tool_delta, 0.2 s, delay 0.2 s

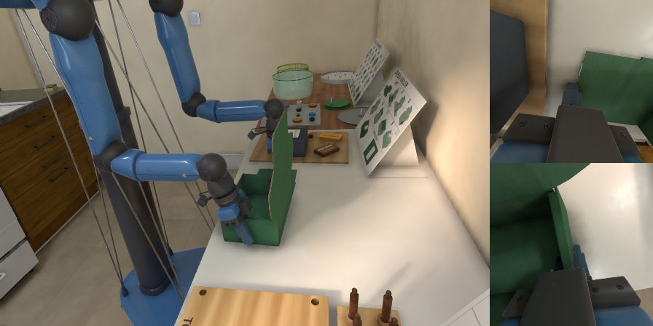R -57 604 713, 31 95 -8, -27 0 -96, 13. L 57 614 1111, 0 100 0, -27 0 -96, 0. Base. Camera 1426, -5 47 88, 99 11 0

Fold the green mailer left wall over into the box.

R500500501500501500491 L501506489500500500501 B500500500
